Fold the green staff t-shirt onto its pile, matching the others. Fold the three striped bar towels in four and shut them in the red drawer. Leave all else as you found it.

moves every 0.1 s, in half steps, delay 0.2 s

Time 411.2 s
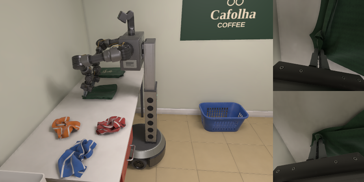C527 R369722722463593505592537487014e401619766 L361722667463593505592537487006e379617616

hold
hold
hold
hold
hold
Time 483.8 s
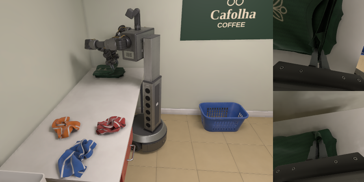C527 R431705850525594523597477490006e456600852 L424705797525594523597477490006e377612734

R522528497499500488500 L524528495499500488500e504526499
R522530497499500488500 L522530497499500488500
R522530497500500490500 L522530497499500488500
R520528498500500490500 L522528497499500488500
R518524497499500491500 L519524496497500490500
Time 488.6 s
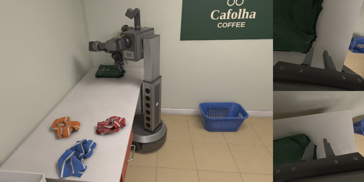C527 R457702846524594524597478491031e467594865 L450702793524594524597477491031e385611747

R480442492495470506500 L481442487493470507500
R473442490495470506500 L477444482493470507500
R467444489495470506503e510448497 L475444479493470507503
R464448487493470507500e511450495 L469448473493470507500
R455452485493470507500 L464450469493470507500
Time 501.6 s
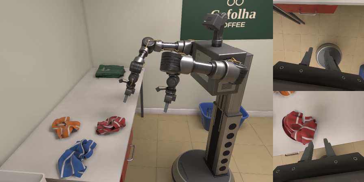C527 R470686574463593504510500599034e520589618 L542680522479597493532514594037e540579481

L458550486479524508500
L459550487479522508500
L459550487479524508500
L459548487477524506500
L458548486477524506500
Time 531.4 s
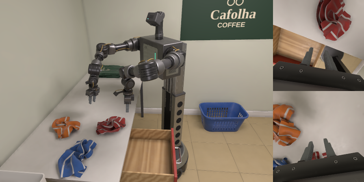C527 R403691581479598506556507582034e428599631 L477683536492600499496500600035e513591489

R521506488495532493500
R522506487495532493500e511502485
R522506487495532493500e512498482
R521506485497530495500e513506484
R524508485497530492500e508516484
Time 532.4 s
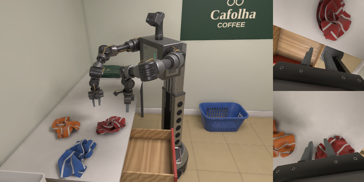C527 R414695573494600506592503539034e433602623 L477683536492600499496500600035e513591489

R521506485495532493500
R521508485497532492500
R521506485497532492500
R521506485495532493500
R524506485495530493500e500502500
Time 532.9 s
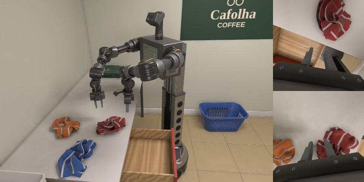C527 R420697569502600503599498510034e434606622 L477683536492600499496500600035e513591489

R521506488497528495500e501500502
R516504488497524495500e499502498
R513504491498520497500
R508502494498514497500
R505502497
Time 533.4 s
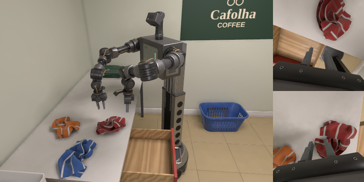C527 R425698566506600500599494490034e434607622 L477683536492600499496500600035e513591489

R502500499
hold
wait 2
R505514497500504500500
R511532492500510500500
R519554489500516500500
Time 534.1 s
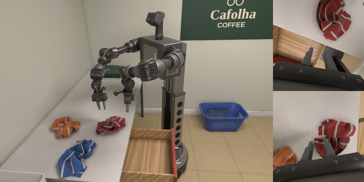C527 R425698566507600499599493487034e434608622 L477683536492600499496500600035e513591489

R521566488500520500500
R519578489500524500500
R513582491500524500500
R508580494500518500500
R503570498500510500500
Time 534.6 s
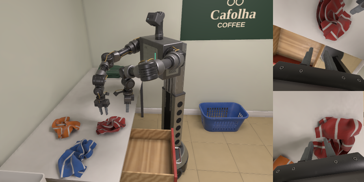C527 R430716563507600498595493469034e441621618 L477683536492600499496500600035e513591489

R500554500
R500538500
R500518500
R500506500
hold
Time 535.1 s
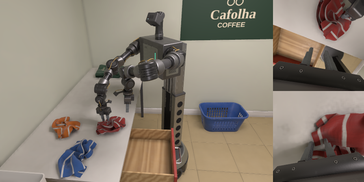C527 R430728562507600498593493465033e448630614 L477683536492600499496500600035e513591489

hold
hold
R502502499500500500494
R504502499500500500489
R508502497
R509502496500500500490
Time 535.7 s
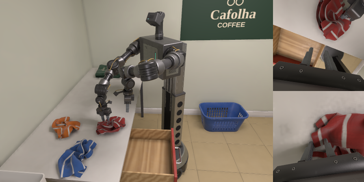C527 R430728562506600498593493465028e448630614 L477683536492600499496500600035e513591489

R511502495
R510502497500500500492
R510502497
R509504499500500500496
R509504499
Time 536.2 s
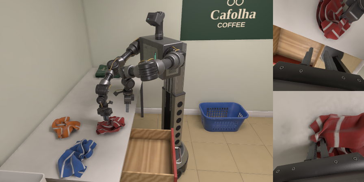C527 R432728562506600498593494465012e448630614 L477683536492600499496500600035e513591489

R506504498
hold
hold
hold
R500500500
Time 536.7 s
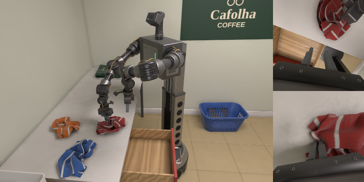C527 R433728561506600498593494465005e449630613 L477683536492600499496500600035e513591489

hold
hold
hold
hold
R500500500500500500495
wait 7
R501488502500498503500 L490500493500494500500
R501474502501494504500 L478500483500488500500
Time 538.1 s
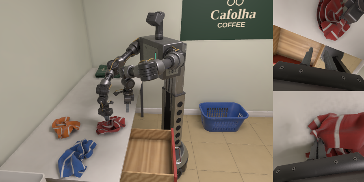C527 R433728561506600498593494465002e449630613 L477683536492600499496500600035e513591489

R499460506502490506500 L465500476500480500500
R501454509503486508500 L459500473500476500500
R501452512503482508500 L454500481500472500500
R499458513501476504500 L458500493502470499500
R497464517501472502500 L460500502502468499500
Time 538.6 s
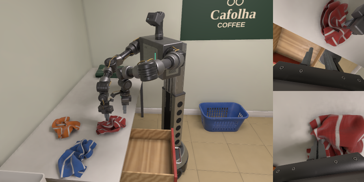C527 R434720562501600499596499472002e442623617 L470683531492600498482500598035e512592490

R493468522500470500500 L463502504502468499500
R493470525502470499500 L465504506500468497500
R490472527500470500500 L466506504500468497500
R488474531500470500500 L465506506502468499500e473494524
R487474534500470500500 L466506504502468499500e474482526
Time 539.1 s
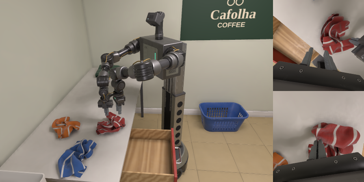C527 R432711568500600500600500499002e435616623 L459684531495600498453499588035e505593495

R487476536502468499500 L469504505503468498500
R487478536502468499500 L470506506502468496500
R484480536500470500500e475468527 L471508504502470496500
R486482535500470500500e478470531 L471508504502470499500
R486484535500470500500 L472508503502468499500
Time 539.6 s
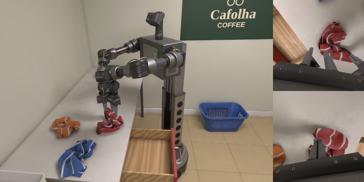C527 R429705575500600500597500523002e428609631 L452686532497600499433499574035e499593501

R488484535500470500500 L473508504502468499500
R490488534500470500500 L473508504500468497500
R490490534500468500500 L473508507500468497500e479502525
R492490530502470499500 L473508504502468499500e480494527
R492490530502472499500 L473506504500470500500e482496523
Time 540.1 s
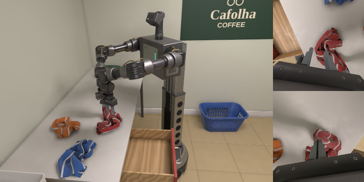C527 R426702584500600500588500547002e423604639 L445688533500600500415500553035e494596507

R494492529500472500500 L475506506500470500500
R495492528500472500500 L476508507500468500500
R496494530500472500500 L477508509500468500500
R494492529500474500500 L475508510500468500500
R495494531500472500500 L475508513500468500500
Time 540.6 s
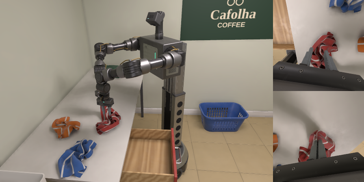C527 R424699592500600500572500569002e420600645 L438690535500600500403500525035e490597512

R495494528500472500500 L476508515500468500500
R495494528500472500500 L479508515500468500500
R495494528500474500500 L479508515500468500500
R496494530500474500500 L479508515498468501500e483504527
R498494528500472500500e495482521 L478508518498468501500e484496533
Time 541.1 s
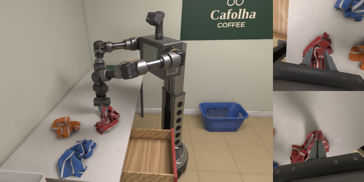C527 R423698599500600500556500583002e418597652 L433692538501600500400501500035e486601519

R496494530500472500500 L480508520500468500500
R495494528500472500500 L480506520500468500500
R498496528500472500500 L482510520500470500500
R497496527501472502500 L481510521500470500500
R500496527501474502500 L482510523500468500500
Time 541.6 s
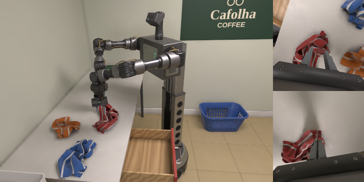C527 R422697606500600500532500595002e416594658 L427694543500600500405500470035e482603527

R500498527500474500500 L483510522500468500500
R500498527500472500500 L483510522498468501500
R500498527500472500500 L483510522500470500500
R500498524500476500500 L485510520500472500500
R501498522500478500500 L488508518500474500500
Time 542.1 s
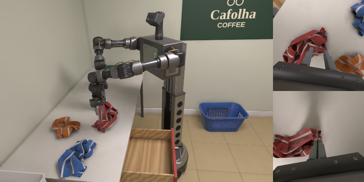C527 R422696613500600500511500599002e415592663 L423697548500600500415500447035e478607535

R500498517500484500500 L492506516500480500500
R501500512500488500500 L494504509500486500500
hold
R501500502
L500500500
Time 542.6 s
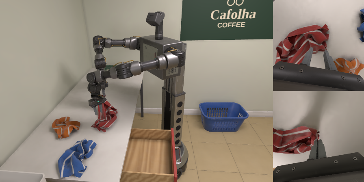C527 R422696617500600500496500600002e415591667 L421698551501600500426501433035e477610541

hold
hold
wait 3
L501498502498506501500
L500500503496512501500
L499500506494518499500
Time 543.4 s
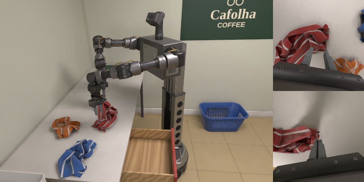C527 R422696617500600500496500600002e415591667 L421698552500600499424500435035e477610541

L500502510492524499500
L500502510490528497500
L500504510489530498497
L497506507489530498497
L497506507489532498500
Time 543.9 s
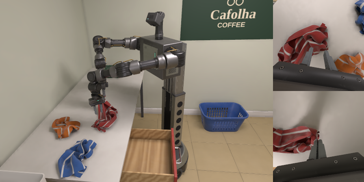C527 R422696617500600500496500600002e415591667 L421699553501600493413497450034e476609546

L496508505490532497500
L495508506490532497500
L495510506489530498500
L495510506489532498500
L495510503489532498500
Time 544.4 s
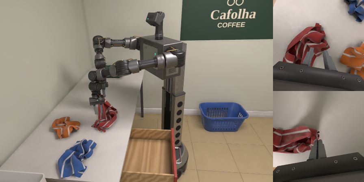C527 R422696617500600500496500600002e415591667 L419701555500599484403496476032e474610553

L493510505489530498500
L492510503489530498500
L491512501489532498500
L491512501489532498500
L491512501489530498500
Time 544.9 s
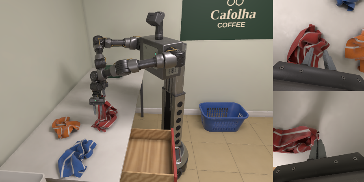C527 R422696617500600500496500600002e415591667 L417704556496596474400497507032e474611559

L490510500489530498500e502514516
L489510498488530501500e502516503
L486512498488532504500e499514496
L482514496488532504500e502514496
L481512494488530504500e502516496
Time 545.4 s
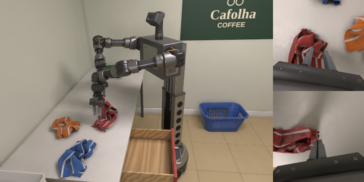C527 R422696617500600500496500600002e415591667 L415707556489594467405499531032e474614561

L479514495488530504500e505518494
L480516497488530504500e506518491
L479518495489532505500e502520489
L480522497489530505500e505520487
L482526496489530505500e505524487
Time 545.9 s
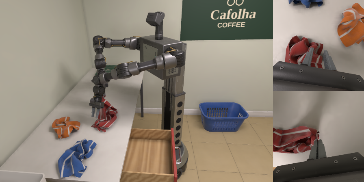C527 R422696617500600500496500600002e415591667 L409711554475589462418501557032e475619560

L486530498488530504500e508528484
L489532498488530504500e509530481
L493544500491522504500e511540492
L496552501495512503500e515548504
L497548500e515548514
